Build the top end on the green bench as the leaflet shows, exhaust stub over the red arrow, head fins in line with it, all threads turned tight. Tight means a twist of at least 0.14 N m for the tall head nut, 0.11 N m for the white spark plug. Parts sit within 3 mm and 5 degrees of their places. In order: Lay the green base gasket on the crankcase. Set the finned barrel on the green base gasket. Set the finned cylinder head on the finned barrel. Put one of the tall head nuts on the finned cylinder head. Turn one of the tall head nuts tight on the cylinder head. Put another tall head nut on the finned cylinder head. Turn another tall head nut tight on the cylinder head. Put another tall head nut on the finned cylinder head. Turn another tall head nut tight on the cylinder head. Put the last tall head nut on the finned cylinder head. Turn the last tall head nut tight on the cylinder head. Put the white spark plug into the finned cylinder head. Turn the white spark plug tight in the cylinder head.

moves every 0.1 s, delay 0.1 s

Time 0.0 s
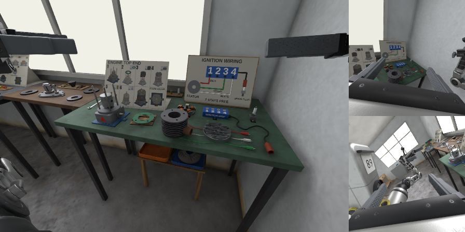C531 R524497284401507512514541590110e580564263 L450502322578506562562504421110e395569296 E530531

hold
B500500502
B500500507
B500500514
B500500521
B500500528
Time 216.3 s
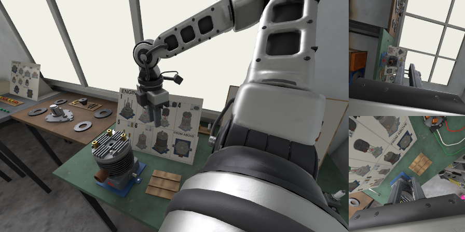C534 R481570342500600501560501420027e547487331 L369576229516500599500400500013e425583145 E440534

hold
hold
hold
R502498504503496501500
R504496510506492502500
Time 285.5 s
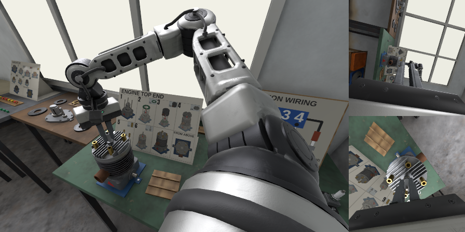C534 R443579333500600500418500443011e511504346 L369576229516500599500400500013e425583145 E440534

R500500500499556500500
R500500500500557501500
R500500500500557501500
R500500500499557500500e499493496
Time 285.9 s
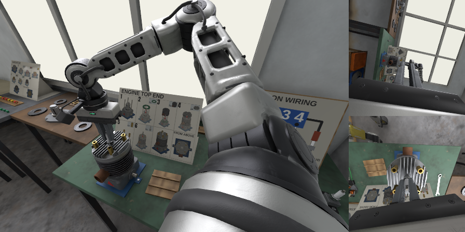C534 R443579333500600501403500523011e510501344 L369576229516500599500400500013e425583145 E440534

R500500500499557500500
R500500500500557501500
R500500500500557501500e500495497
R500500500500556501500e501500500
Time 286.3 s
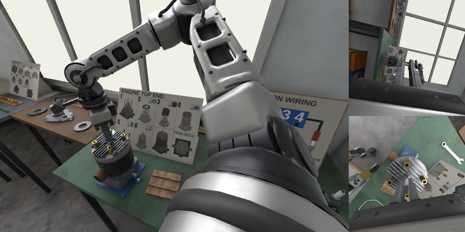C534 R443579333500600500452500587011e509497341 L369576229516500599500400500013e425583145 E440534

R500500500500556501500e502502502
R500500500500557501500e501500501
R500500500500557501500e501501501
R500500500500557501500e501500500
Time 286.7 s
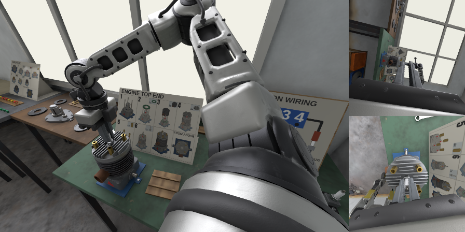C534 R443579333500600500532500595011e509497342 L369576229516500599500400500013e425583145 E440534

R500500500500557501500e501498499
R500500500500557500500e501499500
R500500500500556500500e501499500
R500500500500556501500e501501501
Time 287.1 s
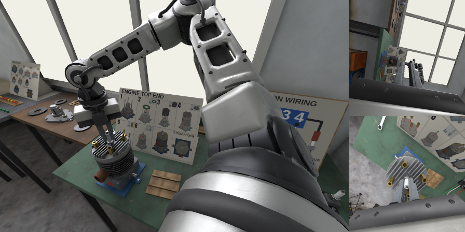C534 R443579333500600500592500540011e509497342 L369576229516500599500400500013e425583145 E440534

R500500500500557500500e501500500
R500500500500557500500e501501501
R500500500500557500500
R500500500500557500500e498491494
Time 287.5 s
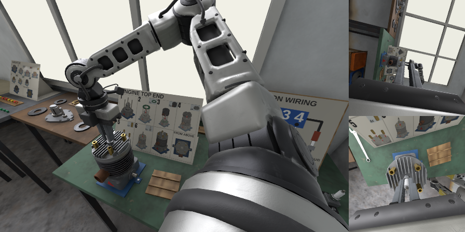C534 R443579333500600500591500459011e509497342 L369576229516500599500400500013e425583145 E440534

R500500500500553500510
R500500500500534500500
hold
hold
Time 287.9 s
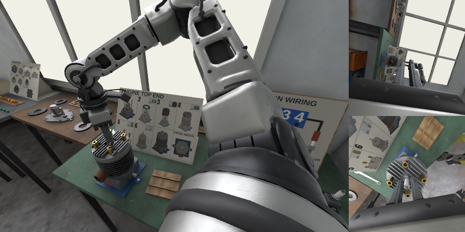C534 R443579333500600500551500414021e508493339 L369576229516500599500400500013e425583145 E440534

hold
hold
R500500500500477500500
R500500500500454500500e505512509
R500500500500444500500
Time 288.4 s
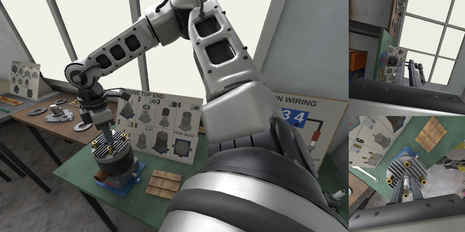C534 R443579333500600500569500427021e508494339 L369576229516500599500400500013e425583145 E440534

R500500501500443500500
R500500500500443500500
R500500500500444500500e504512507
R500501500500444500500
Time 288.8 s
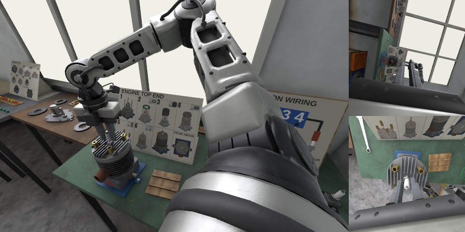C534 R443579333500600500600500502021e510498343 L369576229516500599500400500013e425583145 E440534

R500500501501443500500
R500500500501443500500
R500500499500443500500e503510506
R500500500500443500500
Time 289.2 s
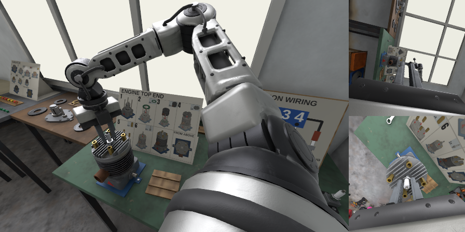C534 R443579333500600501566499575021e511502345 L369576229516500599500400500013e425583145 E440534

R500500501500444500500
R500500500500444500500
R500500500500443500500
R500500500500443500500
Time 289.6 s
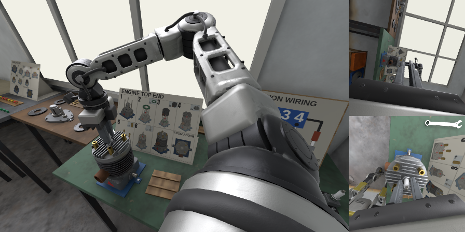C534 R443579334500600500489500599021e512506347 L369576229516500599500400500013e425583145 E440534

R500500500500443500500
R500500500500443500500e499496498
R500500500500444500500
R500500499500444500500
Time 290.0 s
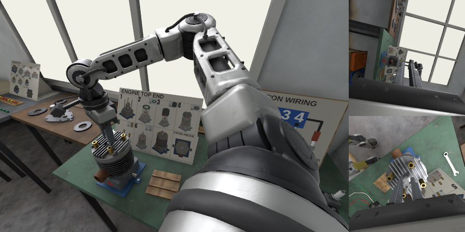C534 R443579333500600500418500558021e512506347 L369576229516500599500400500013e425583145 E440534

R500500500500443500500
R500500500501443500500e499498499
R500500500501443500500
R500500499500443500500e499498499
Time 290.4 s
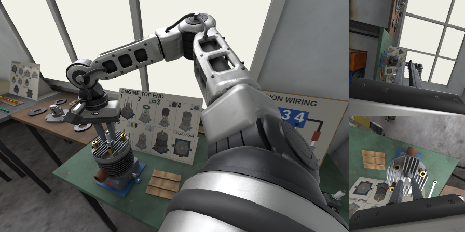C534 R443579333499600501402500479021e512506347 L369576229516500599500400500013e425583145 E440534

R500501500500444499500
R500500501500444500500
R500500500500447500500
R501500500500466500500
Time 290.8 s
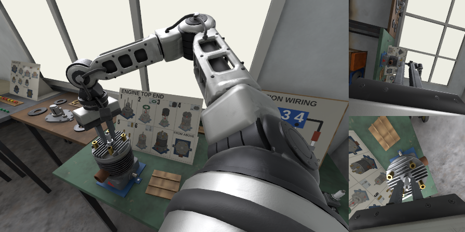C534 R443579333500600500449500414021e512506347 L369576229516500599500400500013e425583145 E440534

hold
R500500500500498500500
R499500500500500500487
hold
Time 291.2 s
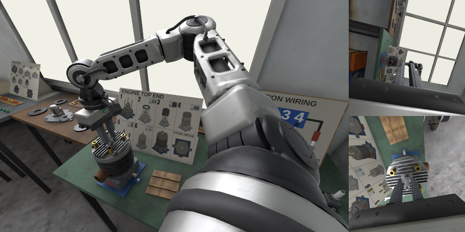C534 R443579333500600500468500405021e512507347 L369576229516500599500400500013e425583145 E440534

hold
hold
R500500501500504500496
R500500501500523500500
R500500500500544500500
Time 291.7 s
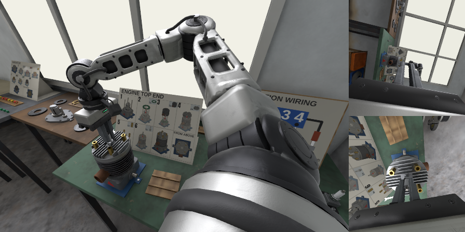C534 R443579333500600500466500406012e512507347 L369576229516500599500400500013e425583145 E440534

R500500500500555500500
R500500501500557500500e499493497
R500500501500557500500
R500500501500557500500
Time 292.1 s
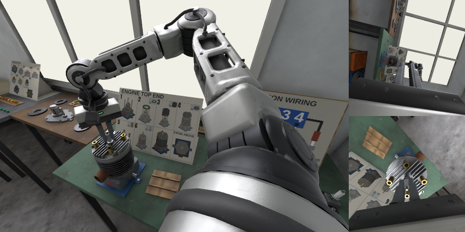C534 R443580333500600500412500452012e511504346 L369576229516500599500400500013e425583145 E440534

R500500501500557500500
R500500501500557500500e499493496
R500500501500557500500
R500500501500556500500
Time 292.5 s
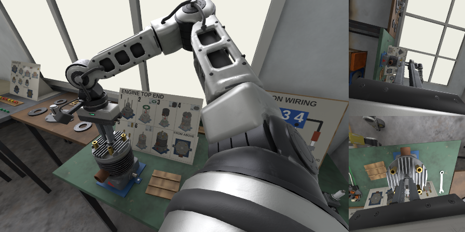C534 R443580333500600500406500533012e510500344 L369576229516500599500400500013e425583145 E440534

R500500501500556501500
R500500501500557501500e501497498
R501500501500557500500
R501500500500557500500e501500500
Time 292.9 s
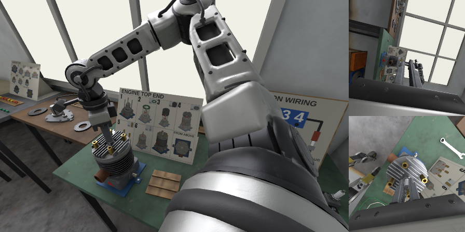C534 R443579333500600500460500592012e509497342 L369576229516500599500400500013e425583145 E440534

R501500500500557500500e501500501
R501500500500557500500e501502502
R501500500500557500500e501500500
R501500500500557500500e501501501
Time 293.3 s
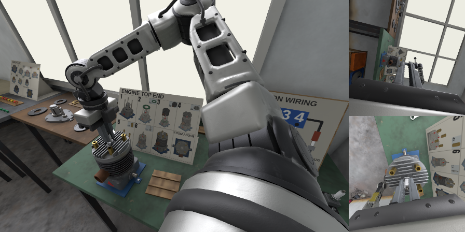C534 R443580333500600500542500591012e509497342 L369576229516500599500400500013e425583145 E440534

R500500500500556500500e500499500
R500500500500556500500e500497498
R500500500500557500500e501499499
R500500500500557500500e501500500
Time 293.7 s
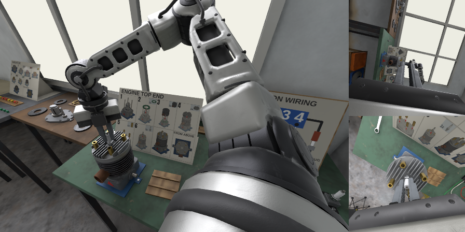C534 R443580333500600500595500531012e509497341 L369576229516500599500400500013e425583145 E440534

R500500500500557501500e501501501
R500500500500557500500
R500500500500557500500e497492495
R500500500500553500510
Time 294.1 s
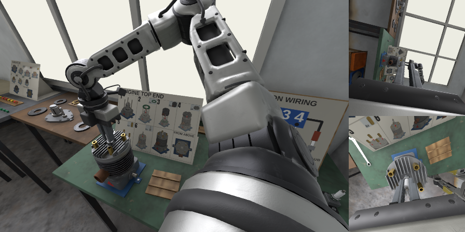C534 R443579333500600500586500450012e509496341 L369576229516500599500400500013e425583145 E440534

R500500500500533500500
R500500500500512500500
R500500500500502500500
R500500500
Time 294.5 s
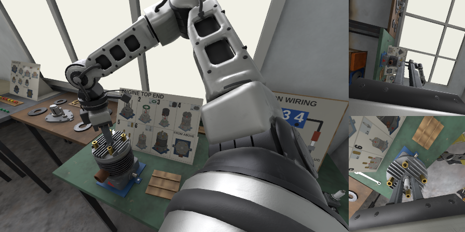C534 R443580333500600500551500414022e508493339 L369576229516500599500400500013e425583145 E440534

hold
hold
R500500500500478500500
R500500500500455500500
R501501500500446500500e505513509
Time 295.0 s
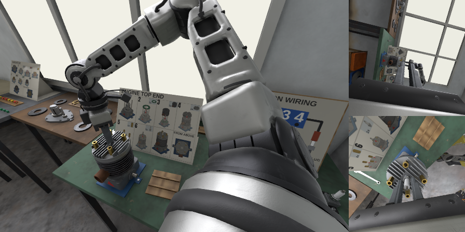C534 R443580333500600500561500420022e508494340 L369576229516500599500400500013e425583145 E440534

R500500500500446500500
R500500500500446500500
R499500500500446500500e504511507
R500500500500446500500
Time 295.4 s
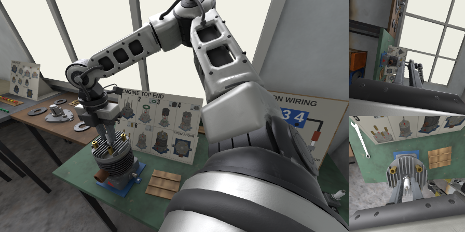C534 R443580333500600500599500488022e510498343 L369576229516500599500400500013e425583145 E440534

R500500501501446500500
R500500500501445500500e503509505
R500500499500445500500
R500500500500446500500
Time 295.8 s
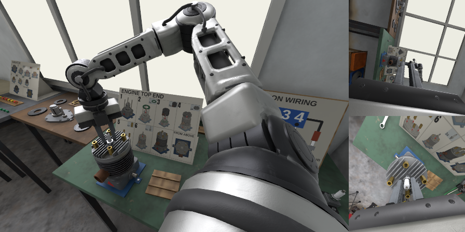C534 R443579333500600501578500563022e511502345 L369576229516500599500400500013e425583145 E440534

R500500501500446500500
R501500500500446500500e502509504
R500500500500446500500e501504502
R500500500500446500500
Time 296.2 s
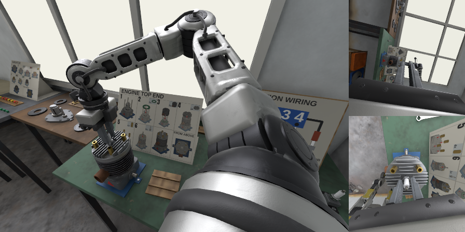C534 R443579333500600500510500600022e512506347 L369576229516500599500400500013e425583145 E440534

R500500500500445500500
R500500500500445500500
R500500500500446500500e499496498
R500500500500446500500
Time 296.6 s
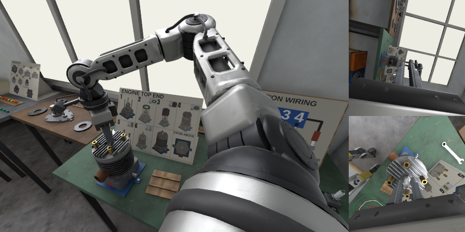C534 R443580333500600500435500576022e512507347 L369576229516500599500400500013e425583145 E440534

R500500500501446500500
R500500500501446500500e500499500
R500500500500445500500
R500500500500445500500
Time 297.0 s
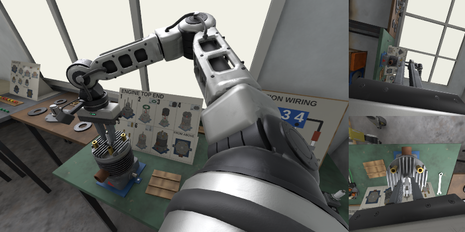C534 R443580333500600501400500507022e512506347 L369576229516500599500400500013e425583145 E440534

R500500500500446500500
R500500500500446499500e499496498
R500500500501449500500
R500500500500468500500
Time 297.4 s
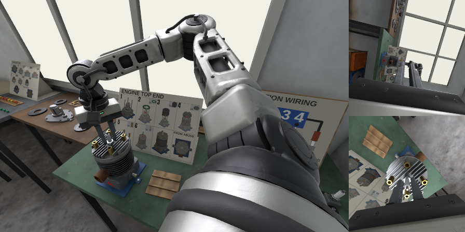C534 R443580333500600500426500433022e512506347 L369576229516500599500400500013e425583145 E440534

R500500500500488500500
hold
R500500500500500500478
hold
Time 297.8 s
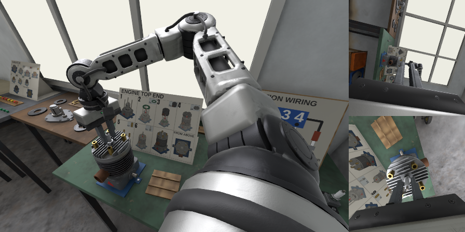C534 R443580333500600500448500415022e512506347 L369576229516500599500400500013e425583145 E440534

R500500500
hold
R500500500500504500500
R500500500500523500500
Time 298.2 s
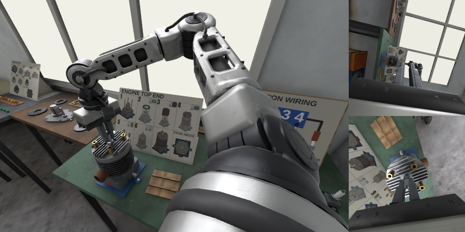C534 R443579333500600500448500415011e512506347 L369576229516500599500400500013e425583145 E440534

R500500500500543500500
R500500500500553500500e499494497
R500500500500555500500
R500500500499556500500
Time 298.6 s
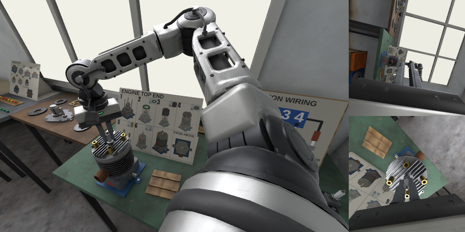C534 R443579333500600501412500452011e511504346 L369576229516500599500400500013e425583145 E440534

R500500500499556500500
R500500500500556500500e499492496
R500500500500556500500
R500500500500555500500
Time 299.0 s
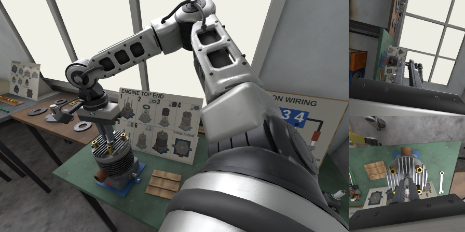C534 R443579333500600500405500532011e510500344 L369576229516500599500400500013e425583145 E440534

R500501500500555500500
R500501500500556500500e500498499
R500501500500556500500
R500501500500556501500e501501501
